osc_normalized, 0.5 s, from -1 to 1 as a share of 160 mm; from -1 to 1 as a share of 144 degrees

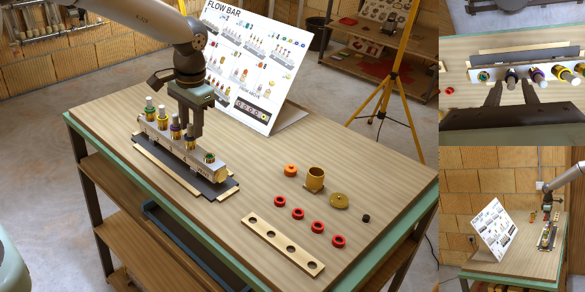R 565 -38 145, 0 0 -100, -1 100 0, 38. Base. Camera 84 -653 668, 55 59 -59, 74 -67 2

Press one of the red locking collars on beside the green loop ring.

[0.188, 0.006, 0.280, 0.000, 0.000, 0.000, 0.26, 0.000, 0.000, 0.000]
